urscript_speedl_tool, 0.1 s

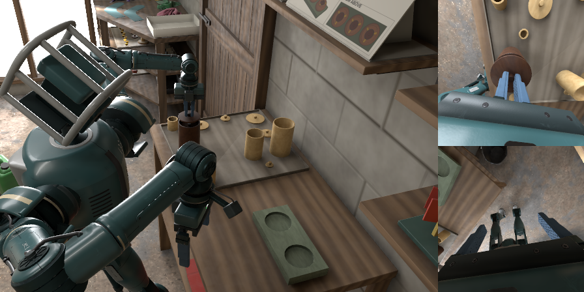R -24 667 588, 0 100 0, -30 0 -95, 110. L -84 835 1380, 0 100 1, 100 0 5, 13. Base. Camera 1024, 2 58 81, 100 -4 0

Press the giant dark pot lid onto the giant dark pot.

speedl(in_tool([0.000, 0.000, 0.000, 0.00, 0.00, 0.00]), a=5) # right
rq_move(0) # right
speedl(in_tool([-0.007, 0.000, 0.045, 0.00, 0.00, 0.00]), a=5) # left
rq_move(255) # left
set_base([0.000, 0.000, 0.00])
